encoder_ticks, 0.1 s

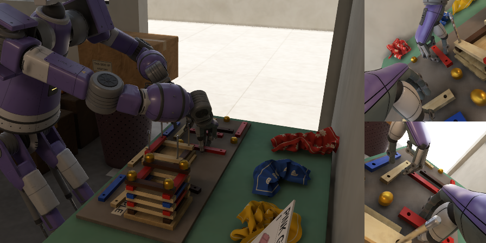R joints 91 -2 -81 42 98 -55 -57, 551 134 27, 0 0 -100, 1 100 0, 19, tips 15 29 124, 24 64 126, 6 64 125, -10 40 66. L joints 45 62 -47 128 24 -69 61, 427 224 46, 0 1 -100, -100 0 0, 28, tips 15 -25 124, 24 -68 125, 7 -68 125, -10 -40 66. Torso joints 444. Base. Camera 922 -1007 634, -34 85 -39, 93 37 1
3082,2020,1124,2526,3161,1424,1395,19,15,29,124,24,64,126,6,64,125,-10,40,66,2557,2755,1519,3508,2316,1261,2738,28,15,-25,124,24,-68,125,7,-68,125,-10,-40,66,444,0,0,2048

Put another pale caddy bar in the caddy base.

3082,2020,1124,2526,3161,1424,1395,2,15,33,124,24,59,126,6,59,125,-10,40,66,2557,2755,1519,3508,2317,1261,2738,28,15,-26,124,24,-67,125,7,-67,125,-10,-41,65,444,0,0,2048
